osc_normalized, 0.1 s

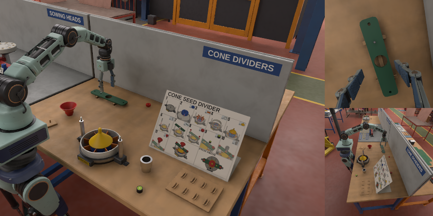R 681 131 948, -1 -1 -100, 100 -2 -1, 84. Base. Camera -395 -971 1714, 72 46 -52, 56 -83 5

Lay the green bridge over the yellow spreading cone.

[0.010, -0.004, -0.034, -0.002, 0.001, 0.009, -0.22, 0.000, 0.000, 0.000]
